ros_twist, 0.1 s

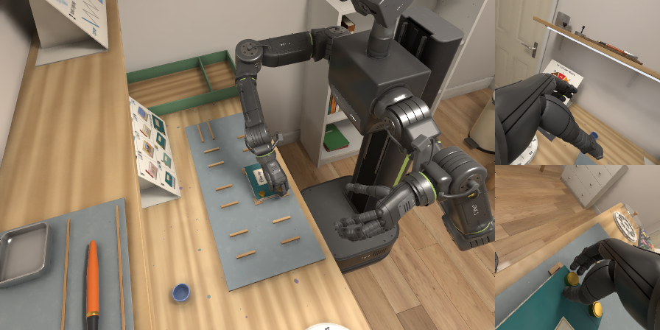R 406 120 43, 1 -2 -100, -24 97 -2, 27, tips 13 20 105, 20 59 105, 5 59 105, -9 34 55, -18 33 50. L 397 453 411, 72 -56 -41, -64 -76 -8, 81, tips 13 10 103, 18 -89 104, 3 -90 105, -11 -90 102, -24 -88 86. Base. Camera 637 735 946, -14 -63 -76, -95 30 -7

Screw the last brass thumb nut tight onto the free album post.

right_twist: {linear: {x: -0.004, y: 0.000, z: 0.006}, angular: {x: -0.03, y: 0.00, z: 2.01}}
right_gripper: {position: 0.027}
right_thumb: {thumb_x: 0.000, thumb_y: 0.000, thumb_z: 0.000}
right_index: {index_x: 0.000, index_y: 0.000, index_z: 0.000}
right_middle: {middle_x: 0.000, middle_y: 0.000, middle_z: 0.000}
right_ring: {ring_x: 0.000, ring_y: 0.000, ring_z: 0.000}
right_little: {little_x: 0.000, little_y: 0.000, little_z: 0.000}
left_twist: {linear: {x: 0.000, y: 0.000, z: 0.000}, angular: {x: 0.00, y: 0.00, z: 0.00}}
left_gripper: {position: 0.081}
left_thumb: {thumb_x: 0.000, thumb_y: 0.000, thumb_z: 0.000}
left_index: {index_x: 0.000, index_y: 0.000, index_z: 0.000}
left_middle: {middle_x: 0.000, middle_y: 0.000, middle_z: 0.000}
left_ring: {ring_x: 0.000, ring_y: 0.000, ring_z: 0.000}
left_little: {little_x: 0.000, little_y: 0.000, little_z: 0.000}
cmd_vel: {linear: {x: 0.000, y: 0.000}, angular: {z: 0.00}}
